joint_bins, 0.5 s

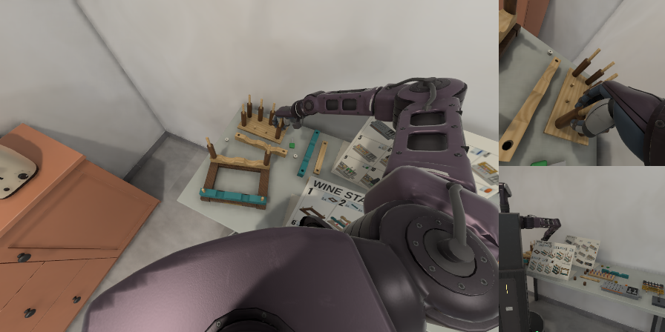R joints 83 54 -119 81 104 -19 -19, 544 -254 86, 0 0 -100, 81 59 0, 17, tips 13 24 104, 20 54 105, 5 53 105, -8 33 50, -17 33 46. Torso joints 723. Base. Camera 113 -18 644, 44 -10 -89, -23 -97 0

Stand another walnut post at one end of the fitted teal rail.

144 145 141 149 136 98 105 7 128 128 128 128 128 128 128 128 128 128 129 127 128 128 127 128 128 128 128
